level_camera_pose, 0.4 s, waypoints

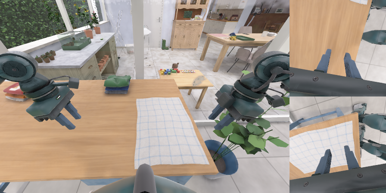R 250 306 236, -21 98 0, 1 0 -100, 33. L -251 305 238, 21 98 0, 1 0 -100, 33. Base. Head 0 39. Camera 1304, 0 63 78, 100 0 0
R563576309479598500501500400033 L437576309521598500501500400033 B500500500 E500500

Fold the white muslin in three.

R562576309479598500501500400033 B499442499
